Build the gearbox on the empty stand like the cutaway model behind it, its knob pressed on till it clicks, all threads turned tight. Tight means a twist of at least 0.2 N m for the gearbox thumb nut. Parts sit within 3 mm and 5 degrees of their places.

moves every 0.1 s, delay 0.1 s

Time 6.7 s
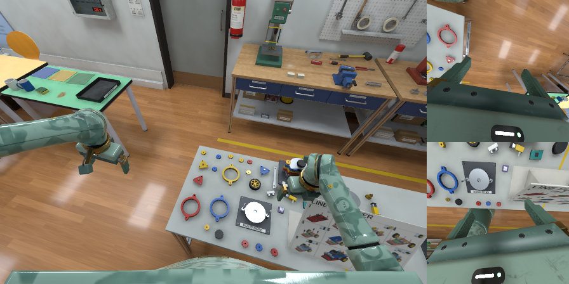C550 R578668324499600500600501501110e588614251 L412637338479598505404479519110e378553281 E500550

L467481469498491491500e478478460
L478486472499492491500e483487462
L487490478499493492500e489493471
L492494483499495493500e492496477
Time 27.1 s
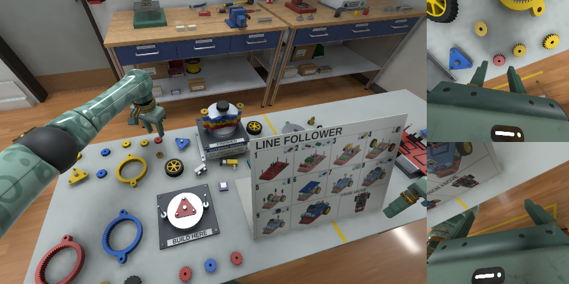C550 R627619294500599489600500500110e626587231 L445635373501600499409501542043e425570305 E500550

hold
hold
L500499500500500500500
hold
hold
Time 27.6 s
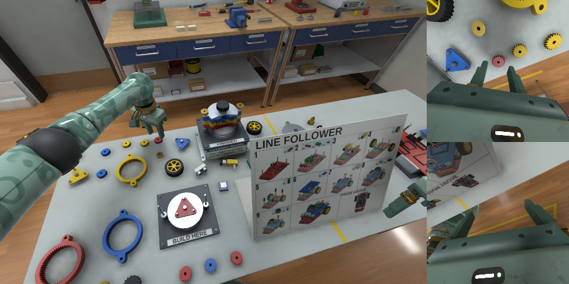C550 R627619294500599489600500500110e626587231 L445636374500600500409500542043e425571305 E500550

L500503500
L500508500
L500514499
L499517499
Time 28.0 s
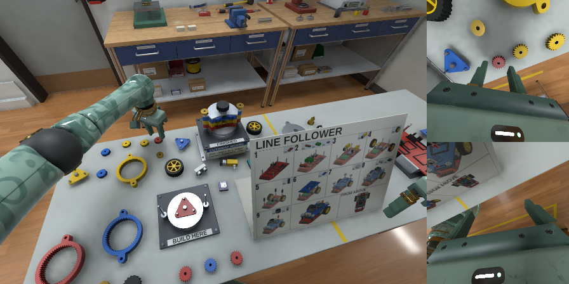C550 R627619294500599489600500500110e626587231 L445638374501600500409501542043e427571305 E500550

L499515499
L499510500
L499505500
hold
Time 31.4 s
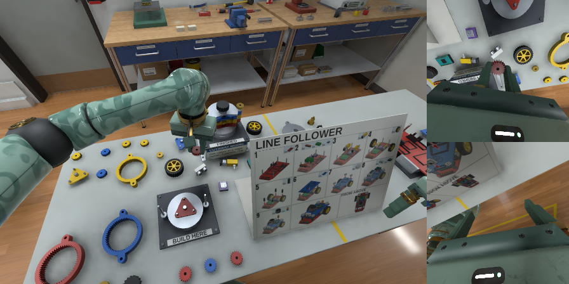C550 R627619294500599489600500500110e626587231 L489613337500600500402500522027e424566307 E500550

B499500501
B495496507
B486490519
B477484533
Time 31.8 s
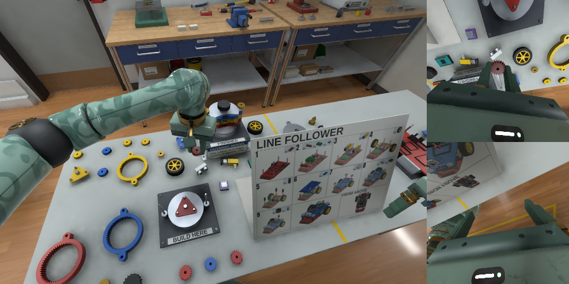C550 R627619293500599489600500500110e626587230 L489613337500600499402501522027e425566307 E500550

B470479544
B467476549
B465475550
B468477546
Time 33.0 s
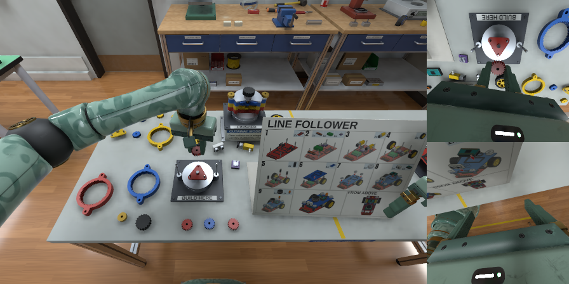C550 R627619294500599489600500500110e626587231 L489613337500600500402500522027e424566307 E500550

hold
L500507500
L500515500
L500526500
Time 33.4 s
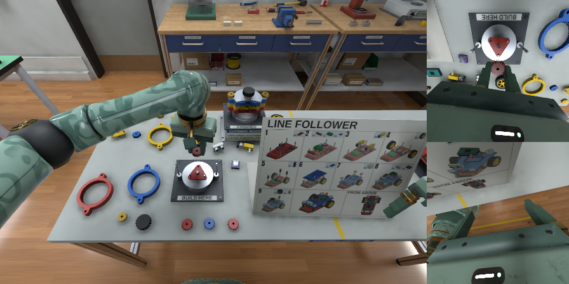C550 R627619294500599489600500500110e626587231 L489615337500600499402500522027e424567306 E500550

L499534500
L499530500501499500500
L500520500
L500509500
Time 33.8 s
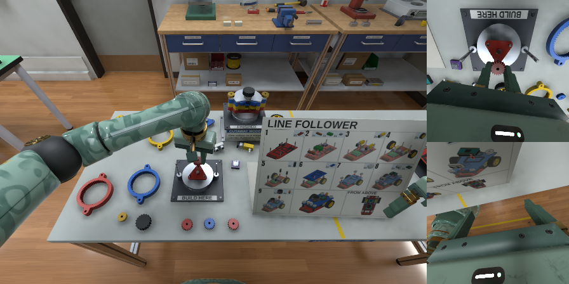C550 R627619294500599489600500500110e626587231 L489627337500600500402500521027e425574303 E500550

L499503499
hold
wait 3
L500500500
L500502500
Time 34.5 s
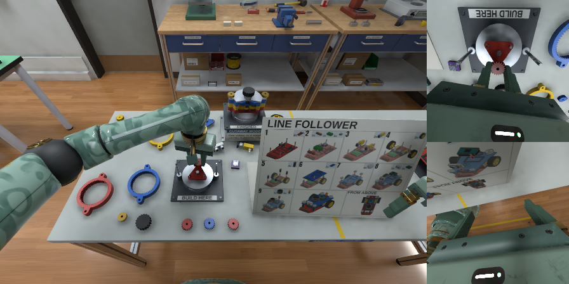C550 R627619294500599489600500500110e626587231 L489629337500600500402500521027e425576303 E500550

L499504500
L499504500
L499504500
L500504499
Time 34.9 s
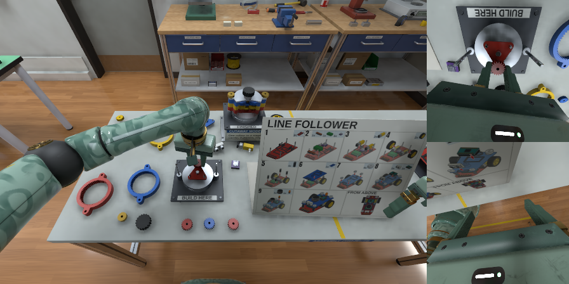C550 R627619294500599489600500500110e626587231 L489631337500600500402500521027e425576302 E500550

L500504499
L499504500
L499505500
L500505500
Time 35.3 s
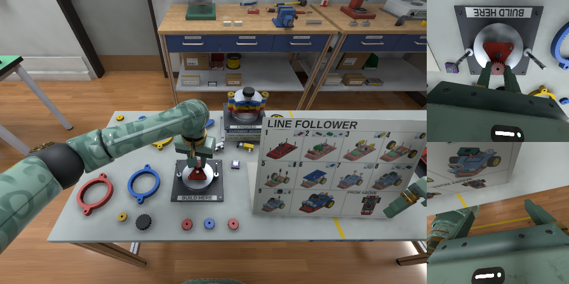C550 R627619294500599489600500500110e626587231 L488632337500600500402500521027e425578302 E500550

L500504500
L500504499
L500506499
L500500500
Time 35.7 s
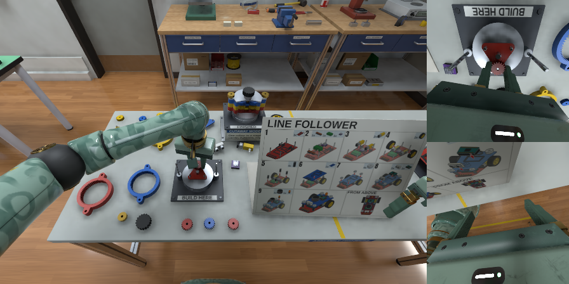C550 R627619294500599489600500500110e626587231 L488634337500600500402500521027e426578302 E500550

hold
hold
hold
hold
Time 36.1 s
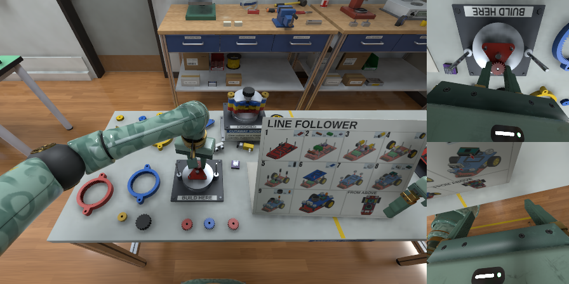C550 R627619294500599489600500500110e626587231 L488634337500600500402500521027e426578302 E500550

hold
L500500499500500500510
L500500499500500500509
hold
hold
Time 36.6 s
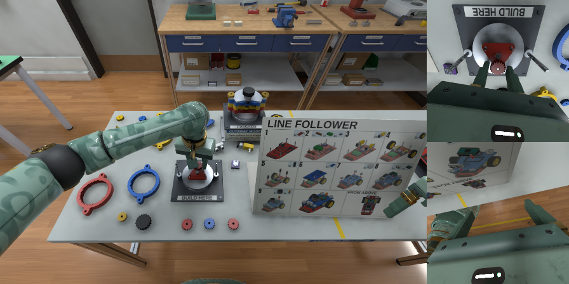C550 R627619294500599489600500500110e626587231 L488634337500600500402500521036e426578301 E500550

L500498500
L500491500
L500480500
L499462499
L499448496500503500500
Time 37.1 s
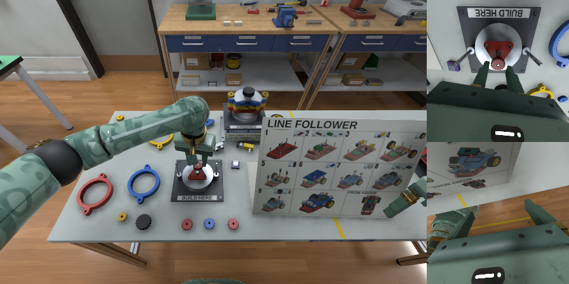C550 R627619294500599489600500500110e626587231 L488628337500600500402500521036e425576303 E500550

L497456482500517501500
L495474466500532501500
L493491456499541501500e484505493
L493501453499545501507e486514490
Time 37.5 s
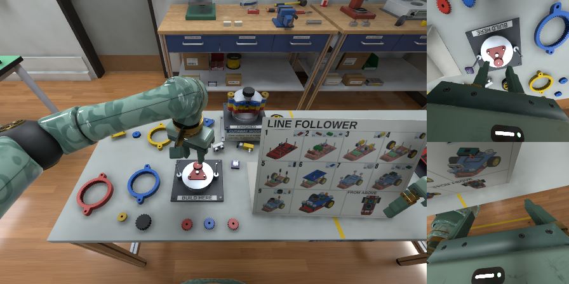C550 R627619294500599489600500500110e626587231 L487612328500600501413499550036e420566305 E500550

L493506452499546501500e488516489
L493507452499546501500e489516489
L493512451499546501500e491520486
L493519453499545500500e493527482
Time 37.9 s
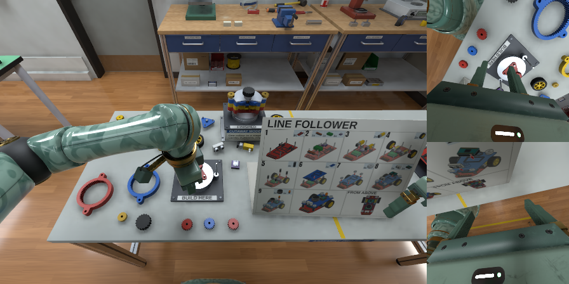C550 R627619294500599489600500500110e626587231 L484615308500600501462499593043e414572301 E500550

L495534462499536500500e495538474
L496548473500526500500e497545466
L498544485500514500500e499538468
L499531494e500524477
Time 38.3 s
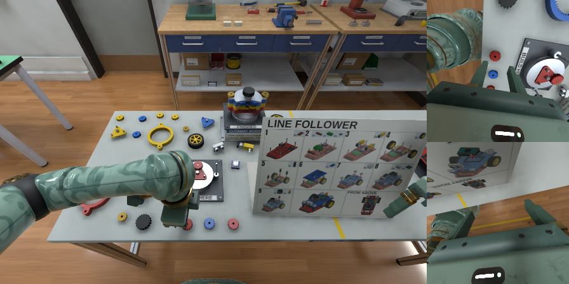C550 R627619294500599489600500500110e626587231 L482630294500600500510500600043e412587290 E500550

L500515499e501511488
L500505500
hold
hold
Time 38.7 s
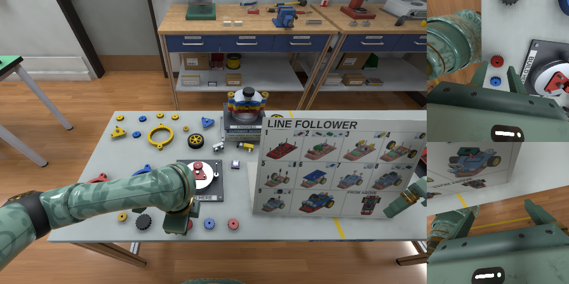C550 R627619294500599489600500500110e626587231 L482636293500600500511500599043e412594284 E500550

L500503500
L500508499
L500514498
L500517499
L500515499
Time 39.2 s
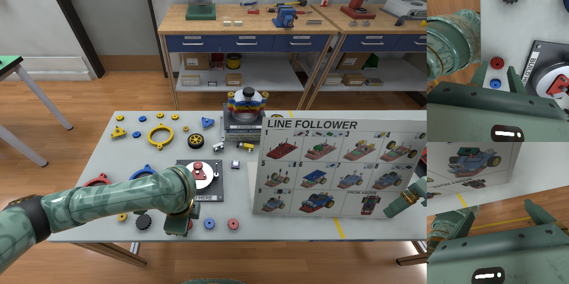C550 R627619294500599489600500500110e626587231 L482639293500600500511500599043e412596282 E500550

L500509499
L500505499
hold
hold
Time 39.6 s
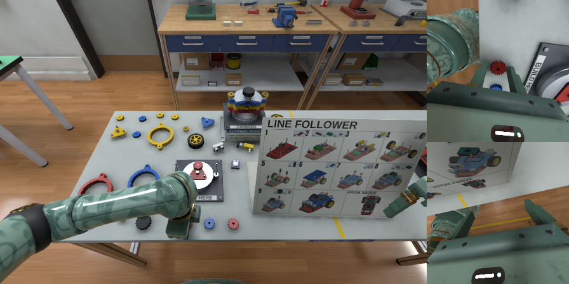C550 R627619294500599489600500500110e626587231 L482644293500600500511500599043e412598279 E500550

hold
L500499500500500500460
L500499500500500500460
L500499500500500500468
hold
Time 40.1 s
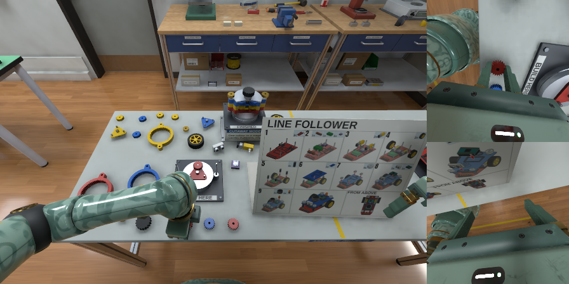C550 R627619294500599489600500500110e626587231 L482644293500600500511500599027e412598279 E500550

L500500500
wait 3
L500491499
L500480500
L501464504500501501500
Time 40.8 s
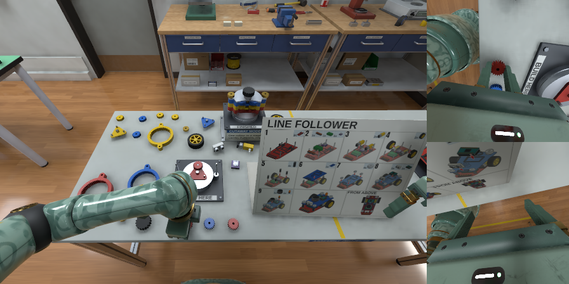C550 R627619294500599489600500500110e626587231 L482643293500600500511500599027e412598279 E500550

L503453510500502501500e505471533
L509454525500505500500e512469534
L515459540499507500500e518469533
L518463549499508500500e523471529
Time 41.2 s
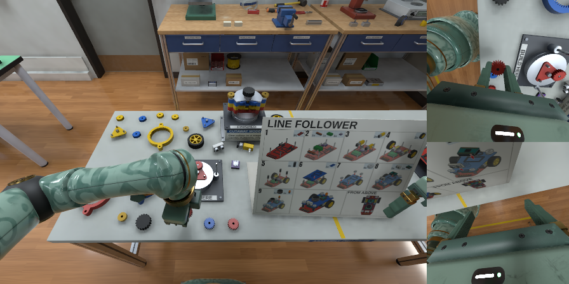C550 R627619294500599489600500500110e626587231 L484626298500600501514499599027e414587292 E500550

L518467551500509500500e525476524
L518479550501509500500e526487515
L516496545501508500500e527501506
L510522529
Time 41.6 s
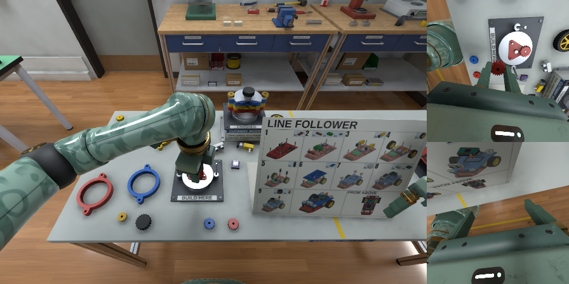C550 R627619294500599489600500500110e626587231 L492613319500600499527501596027e425577302 E500550

L503544511501502500500
L500542502
L499529499
L499514499e502514489
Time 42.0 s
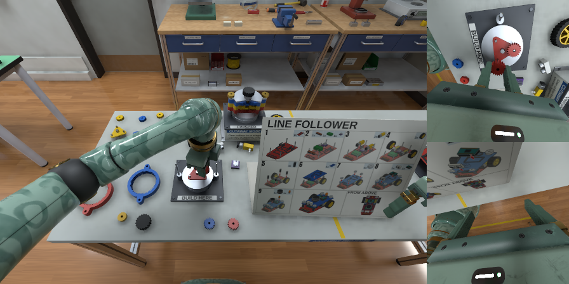C550 R627619294500599489600500500110e626587231 L495626327499600499531501595027e432587297 E500550

Le501508494
L500501499
hold
hold
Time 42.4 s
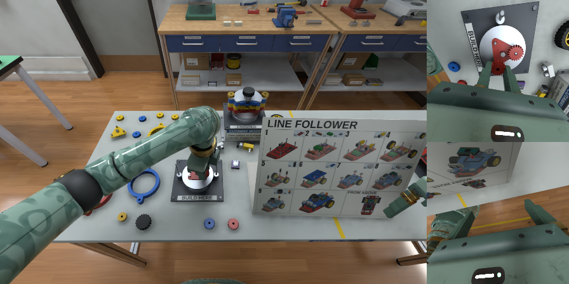C550 R627619294500599489600500500110e626587231 L494629327500600500531500595027e432590295 E500550

hold
L500501500
L500503499
L500504499
L499505499
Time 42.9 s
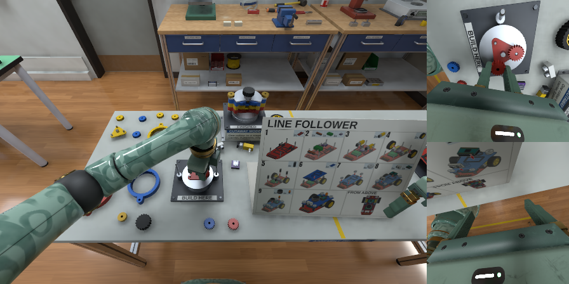C550 R627619294500599489600500500110e626587231 L494630327499600500531501595027e433591294 E500550

L499505499
L500505500
L500505500
L500505500
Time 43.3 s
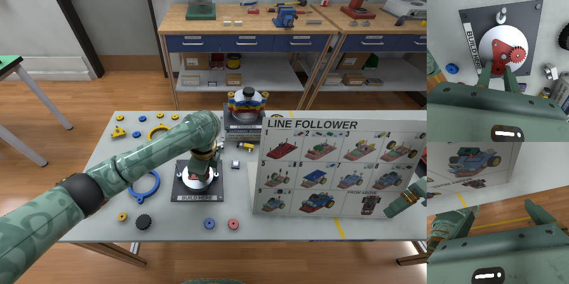C550 R627619294500599489600500500110e626587231 L494633327499600500531501595027e433592293 E500550

L500505500
L500504499
L500504499
L500504499500500499500
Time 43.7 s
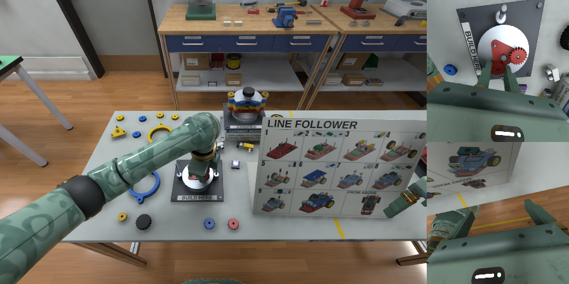C550 R627619294500599489600500500110e626587231 L494634327499600500531500595027e433593293 E500550

L500500500500500500500
hold
hold
hold
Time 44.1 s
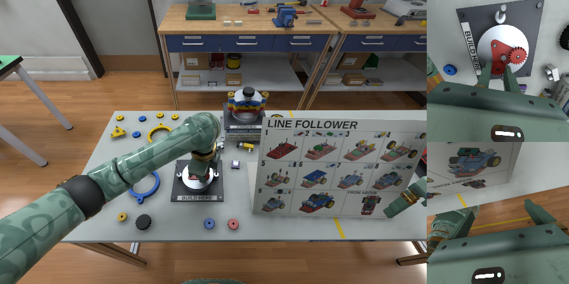C550 R627619294500599489600500500110e626587231 L494634327499600500531500595027e433593292 E500550

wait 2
L500500499500500499510
L499500499500500499509
L499500499500500500500
hold
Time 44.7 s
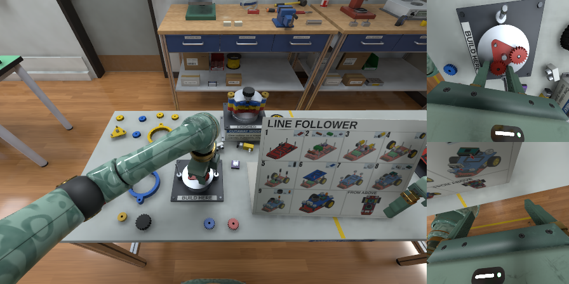C550 R627619294500599489600500500110e626587231 L494634327500600500531500595036e433593292 E500550

L500496500
L500488500
L500475500
L500458499
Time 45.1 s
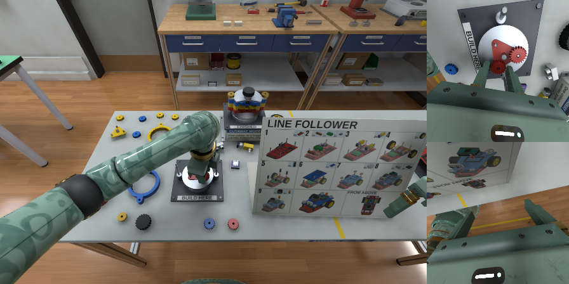C550 R627619294500599489600500500110e626587231 L494632327500600500531500595036e432592293 E500550

L503449495500504500500
L510453484500514500500
L518470471499525500500e506473516
L524498460499535501500e515496504
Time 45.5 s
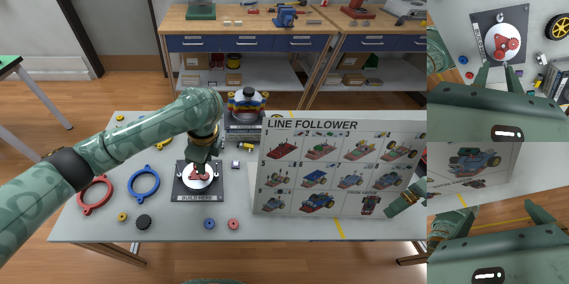C550 R627619294500599489600500500110e626587231 L496614324500600501539499592036e430579302 E500550

L528521454499540501507e521516494
L530531451500542500500
L529533454500541500500
L525536460500535500500e523530478
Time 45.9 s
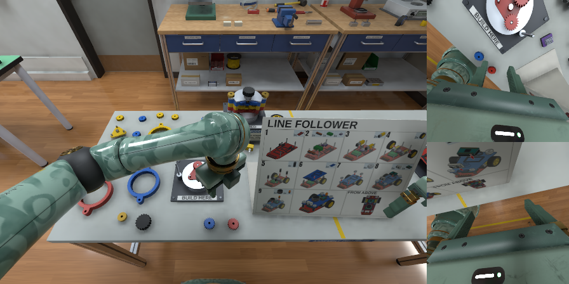C550 R627619294500599489600500500110e626587231 L508619306500600500582500557043e438583301 E500550

L519537469500527500500e516527477
L510529484500514499500
L503520495
L500510500
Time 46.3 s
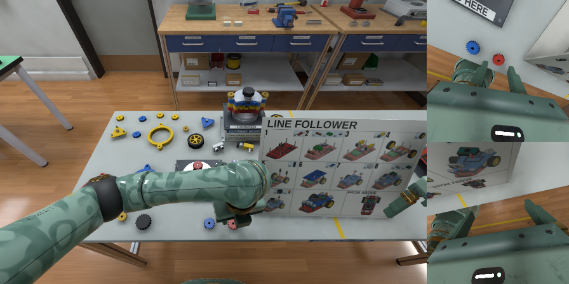C550 R627619294500599489600500500110e626587231 L516633293500600500598500521043e446594292 E500550

L499502501500500500500
hold
hold
L500503499
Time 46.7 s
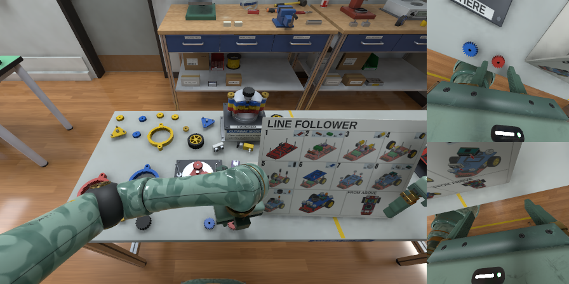C550 R627619294500599489600500500110e626587231 L516636293500600500598500520043e445596290 E500550

L500508499
L500514500
L500517501
L500515500
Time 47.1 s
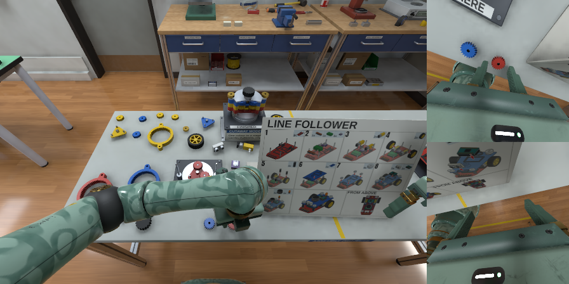C550 R627619294500599489600500500110e626587231 L516639293500600500598500520043e445598288 E500550

L500510500
L500505500
hold
hold
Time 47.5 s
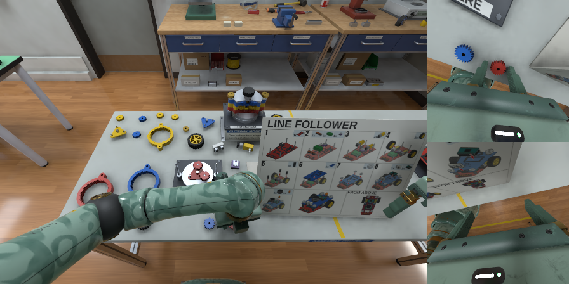C550 R627619294500599489600500500110e626587231 L516644293500600500598500521043e445600286 E500550

L500500499500500500460
L500500499500500500460
L500500500500500500460
hold
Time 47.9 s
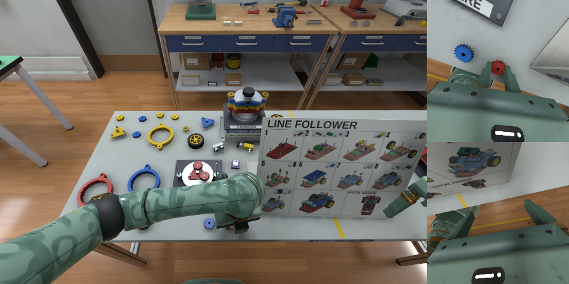C550 R627619294500599489600500500110e626587231 L516644293500600500598500521027e445600286 E500550

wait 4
L499490499e501498502
L499478500500501500500e501492509
L495463504500505500500
L490452510500512500500
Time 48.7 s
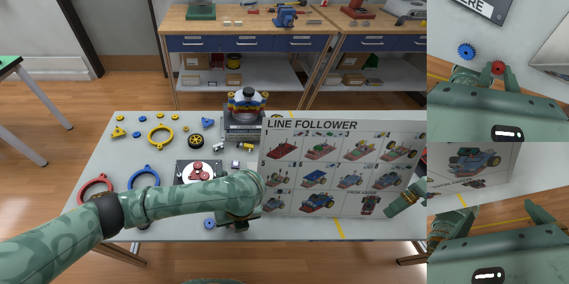C550 R627619294500599489600500500110e626587231 L516640293500600500598500520027e445599287 E500550

L478456521500526501500
L468467530499538501500e472473521
L463473536499543501500e467477515
L463475537500544501500e468478511
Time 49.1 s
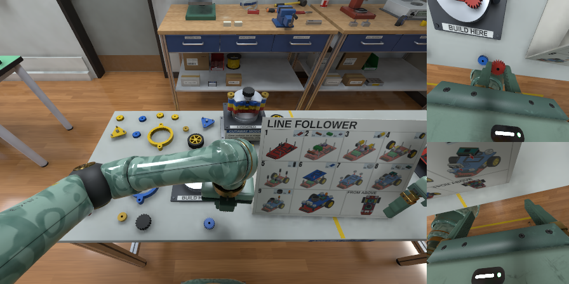C550 R627619294500599489600500500110e626587231 L509624300500600501600500493027e438587298 E500550

L464476536500544501500e469477509
L464477536500544500500e470480506
L464486536500544500500e473488500
L466500533501541500500e478499494
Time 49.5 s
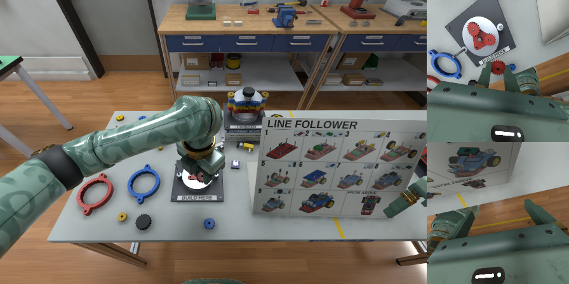C550 R627619294500599489600500500110e626587231 L492613317500600500570500429027e425578302 E500550

L478526521501526500500e489518486
L491546509501512501500e501535478
L499544502
L501530499
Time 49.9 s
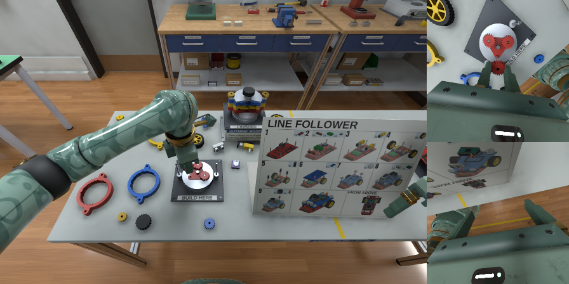C550 R627618294500599489600500500110e626587231 L482621327500600499536499407027e420584296 E500550

L501515499
L500505499
hold
hold
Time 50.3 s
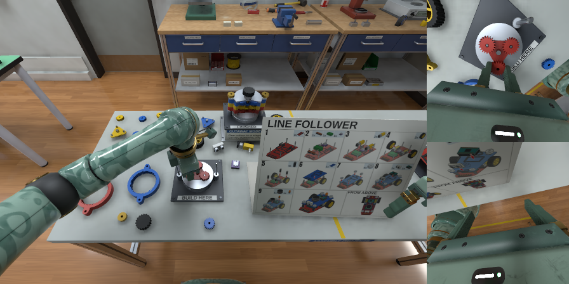C550 R627619294500599489600500500110e626587231 L482630327499600500535500407027e421590292 E500550

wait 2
L500501500
L500503500
L500504500
L500504500
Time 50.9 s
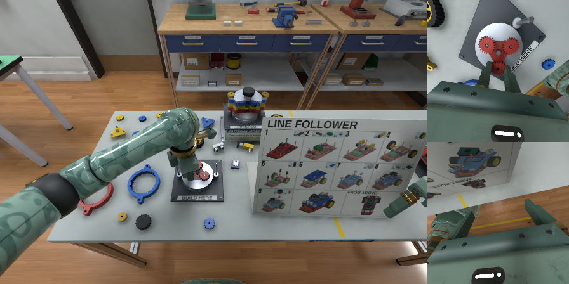C550 R627619294500599489600500500110e626587231 L482630327499600500536500407027e421590292 E500550

L500505500
L500505500
L500505500
L500505500
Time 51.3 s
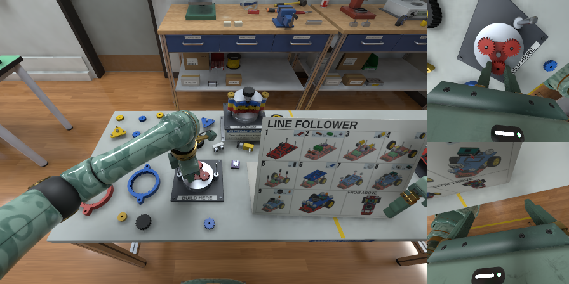C550 R627619294500599489600500500110e626587231 L482632327499600500536500407027e422591291 E500550

L500505499
L500505499
L500504500
L500500500
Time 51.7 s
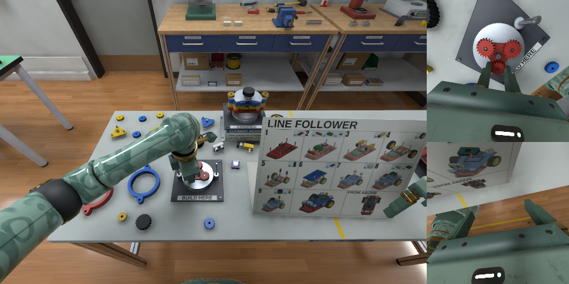C550 R627619294500599489600500500110e626587231 L483634327500600501536501407027e422592290 E500550

hold
hold
hold
hold
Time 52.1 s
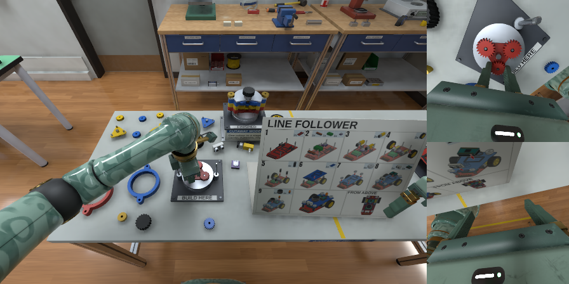C550 R627619294500599489600500500110e626587231 L483634327500600500536500407027e422592290 E500550

hold
L500500499500500500510
L500500499500500500509
L499499500
L499491500
